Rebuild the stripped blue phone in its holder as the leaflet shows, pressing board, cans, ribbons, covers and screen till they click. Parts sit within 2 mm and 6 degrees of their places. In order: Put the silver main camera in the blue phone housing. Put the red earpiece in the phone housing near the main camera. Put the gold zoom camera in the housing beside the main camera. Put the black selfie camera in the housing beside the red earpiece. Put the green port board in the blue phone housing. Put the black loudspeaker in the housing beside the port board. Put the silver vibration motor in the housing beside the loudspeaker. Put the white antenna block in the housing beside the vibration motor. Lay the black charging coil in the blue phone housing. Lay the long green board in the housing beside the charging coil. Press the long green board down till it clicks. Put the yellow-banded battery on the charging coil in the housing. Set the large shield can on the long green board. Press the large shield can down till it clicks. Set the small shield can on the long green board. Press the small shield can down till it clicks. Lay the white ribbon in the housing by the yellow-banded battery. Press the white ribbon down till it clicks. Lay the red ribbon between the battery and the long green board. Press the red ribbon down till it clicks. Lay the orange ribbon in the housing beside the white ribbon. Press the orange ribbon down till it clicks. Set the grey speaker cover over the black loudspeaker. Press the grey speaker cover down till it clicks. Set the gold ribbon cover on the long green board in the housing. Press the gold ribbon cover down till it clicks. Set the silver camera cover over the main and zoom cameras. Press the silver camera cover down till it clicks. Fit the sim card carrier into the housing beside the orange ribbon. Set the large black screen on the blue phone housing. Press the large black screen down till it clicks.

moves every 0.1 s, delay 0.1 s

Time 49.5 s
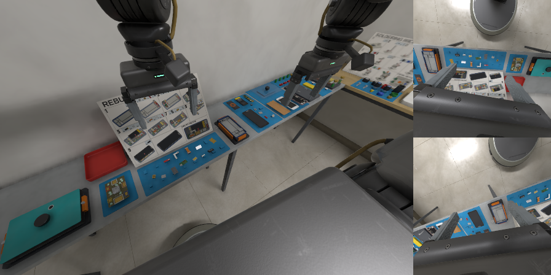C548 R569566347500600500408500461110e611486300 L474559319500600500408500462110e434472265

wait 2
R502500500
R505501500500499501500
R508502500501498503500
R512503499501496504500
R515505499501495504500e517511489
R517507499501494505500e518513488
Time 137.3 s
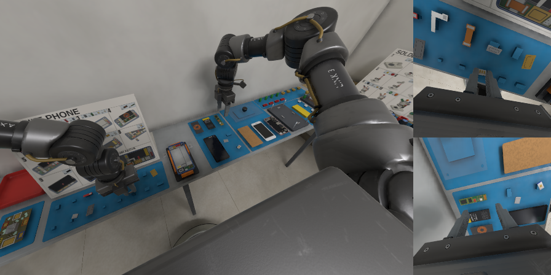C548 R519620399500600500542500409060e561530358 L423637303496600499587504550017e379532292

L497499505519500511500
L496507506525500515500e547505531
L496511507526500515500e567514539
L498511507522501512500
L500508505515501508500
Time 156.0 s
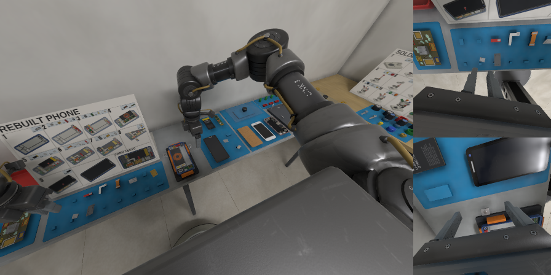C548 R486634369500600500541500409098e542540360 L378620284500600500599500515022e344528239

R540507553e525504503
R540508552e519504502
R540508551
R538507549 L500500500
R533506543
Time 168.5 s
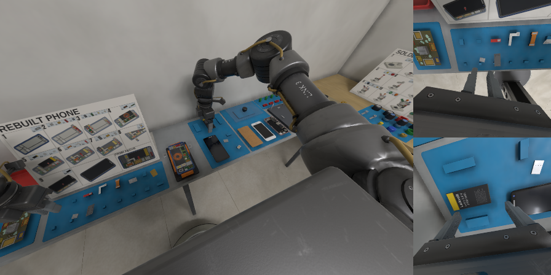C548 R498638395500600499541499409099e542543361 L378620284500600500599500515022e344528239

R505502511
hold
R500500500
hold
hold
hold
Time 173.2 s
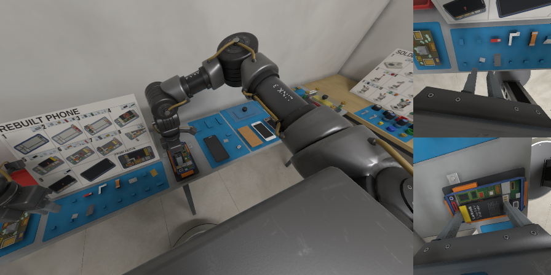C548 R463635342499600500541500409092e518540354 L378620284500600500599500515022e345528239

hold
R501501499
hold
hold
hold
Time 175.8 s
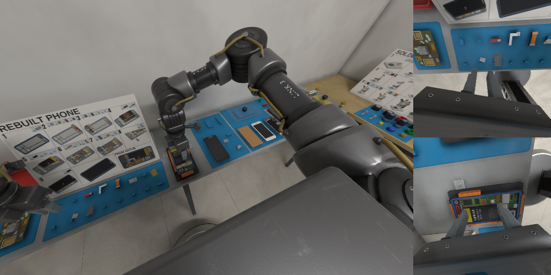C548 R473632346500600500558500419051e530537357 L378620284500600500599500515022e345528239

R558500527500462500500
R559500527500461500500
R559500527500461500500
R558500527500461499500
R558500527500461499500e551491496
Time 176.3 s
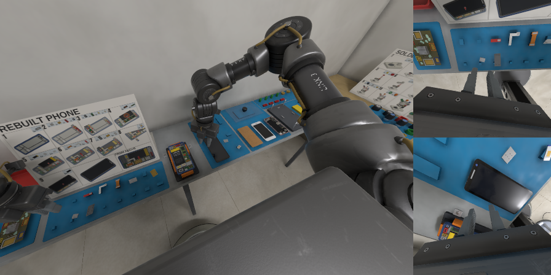C548 R498632357499600500593501463031e552534360 L378620284500600500599500515022e344528239

R551501524500466500500e546495495
R543503520500472500500e539502495
R528512513500481500500e526516499
R516520508500488499500e513520502
R506521503
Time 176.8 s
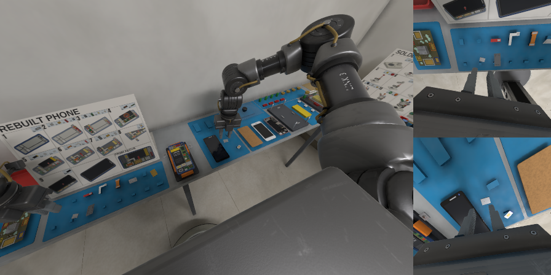C548 R521635368500600499599501516031e574536358 L378620284500600500599500515022e344528239

R502516501
R500509500501500500500
hold
hold
hold
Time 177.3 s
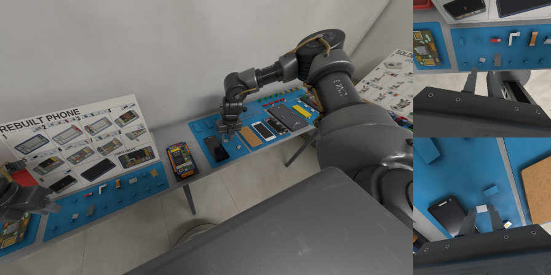C548 R522641368500600500598500519031e573540359 L378620284500600500599500515022e344528239

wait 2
R500501500
R500503500500501500500
R499505500
R499506500
R500505499
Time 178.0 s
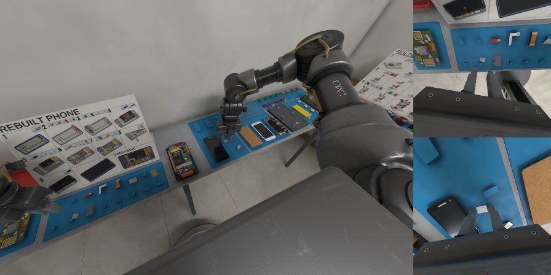C548 R522642368500600500598500518031e573540359 L378620284500600500599500515022e344528239

R500503499
hold
R500501500
R500501500500500500491
hold
hold
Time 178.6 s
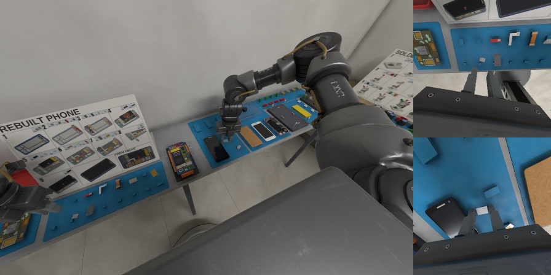C548 R522643368500600500598500518026e573541359 L378620284500600500599500515022e344528239

hold
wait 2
R501496500
R500490500
R497481499500502500500
R492477497500506500500
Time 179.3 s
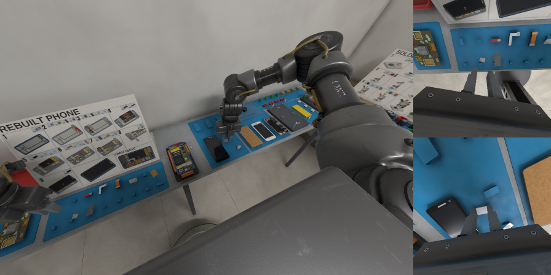C549 R522641368500600500598500518024e573539359 L378620284500600500599500515022e344528239

R481481494500514500500
R468489490500522500500
R456496487500531500500e460500505
R447499485500537500500e450501504
R444500483500540500500
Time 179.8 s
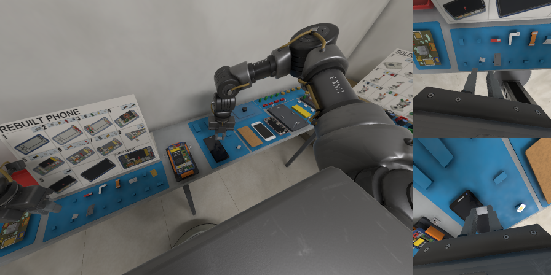C548 R511635365500600500600500491024e565537360 L378620284500600500599500515022e344528239

R444500483500540500500
R444500483500540500500
R444500483500540500500
R448500485500538500500
R455500486500533501500e458506491
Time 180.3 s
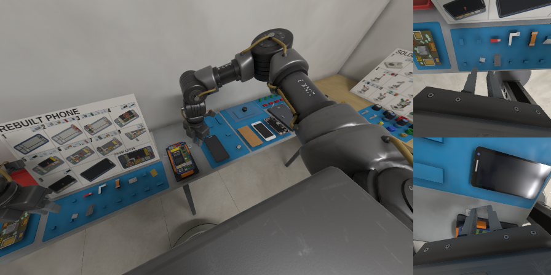C548 R481634356500600500567500426024e534541359 L378620284500600500599500515022e345527239

R467500490500524501500e468499491
R479500493500516501500e477494492
R490500497500508500500e488494495
hold
hold
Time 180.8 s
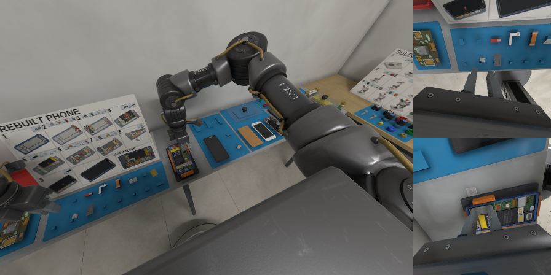C548 R468635353500600500541500409024e524540356 L378620284500600500599500515022e345528239

hold
hold
hold
R500501500
hold
R501503500
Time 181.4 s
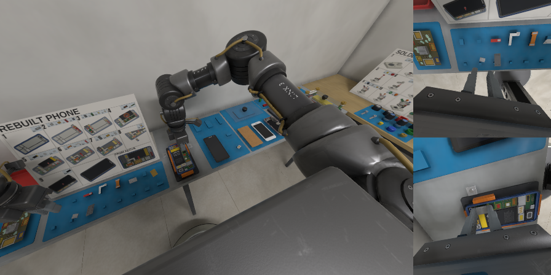C548 R468635353500600500541500409024e524540356 L378620284500600500599500515022e345528239

R501503500
R501503500
R500502501
hold
hold
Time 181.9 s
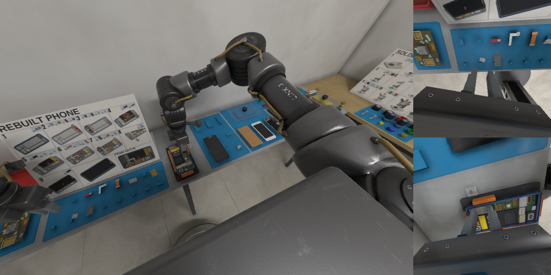C548 R468636353500600500541500409024e524541356 L378620284500600500599500515022e345528239

hold
hold
hold
R500500499
R499500498
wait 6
R500500501
hold
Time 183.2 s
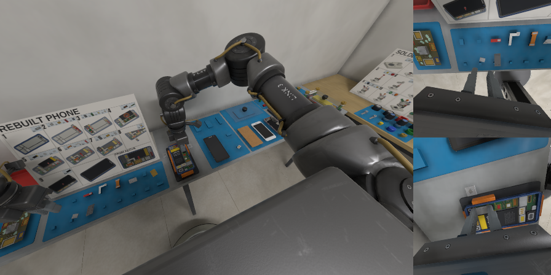C548 R468636353500600500541500409024e523541356 L378620284500600500599500515022e345528239

R500500500501500500505
hold
hold
hold
hold
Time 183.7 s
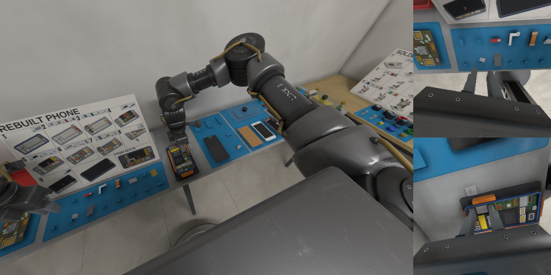C548 R468636353500600501541501409029e523541356 L378620284500600500599500515022e345528239

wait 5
R501498500
R501497500500500500472
R501497501
R501499501499500500500
hold
hold
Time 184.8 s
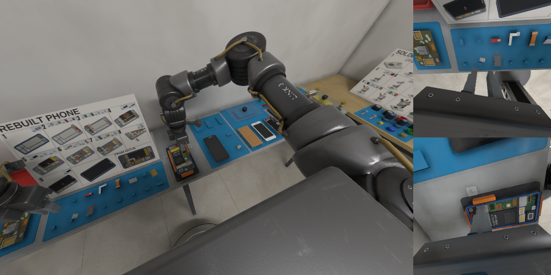C548 R468635353500600500541500409000e524540356 L378620284500600500599500515022e345528239

R500502499
R500505499
R500506500
R500506500
R500507500
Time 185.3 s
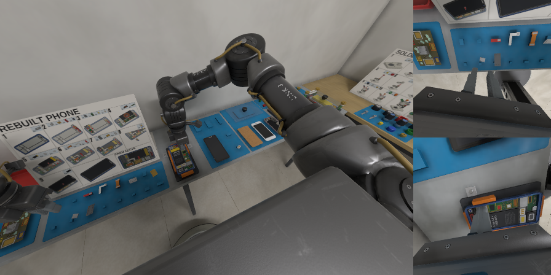C548 R468636353500600500541500409000e523541357 L378620284500600500599500515022e344528239

R500509500
R500510500
R500511500
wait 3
R500505500 L499505502
R501497500 L499511502
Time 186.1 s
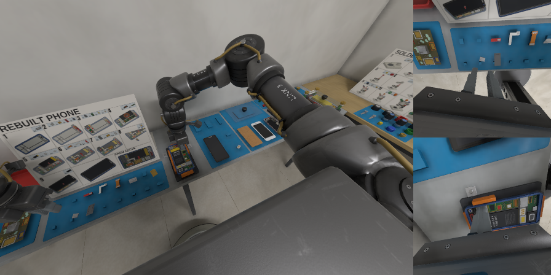C548 R468636354500600500541500409000e523542357 L378620284500600500599500515022e344528240

R505481501500499500500 L499522502
R511464501500497500519 L500531502
R526458502500494500500e529466502 L501536501500501500500
R542465503500492500500 L500536501e497528510
R558478505500489500500 L500529501e496525504
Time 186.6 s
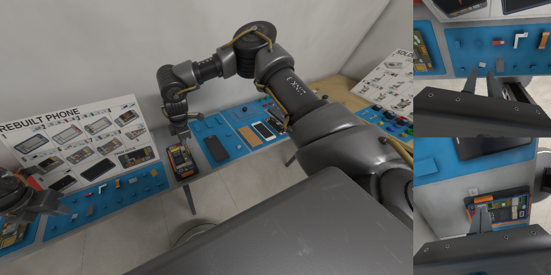C548 R475624354500600500546500411015e534531357 L378633285500600499599500514022e344537244

R567490506499487500500 L500519501
R571497505499486500500 L501508501
R572499505499486500500
R571500505500486500500 L500500500
R570501505500486499500e568501490
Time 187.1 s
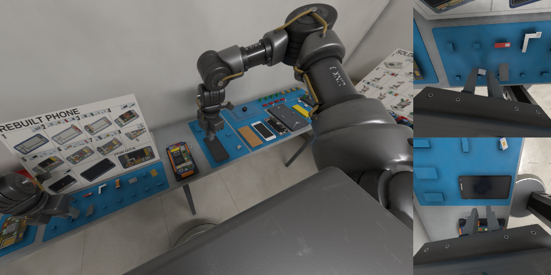C548 R504620355499600500562500422019e561528358 L378640285500600500599500514022e343542244

R566500505500487499500e563500485
R561500505500488499500e559503483
R545500503500491500500e544505485
R529500502500494500500e528503489
R514500501500497499500
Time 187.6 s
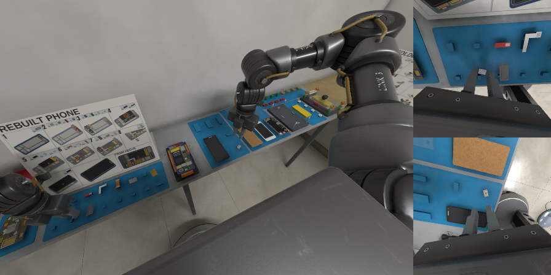C548 R535620357499600500578501437019e593530350 L377640285500600500599500514022e343542244

hold
R500500500
hold
hold
hold
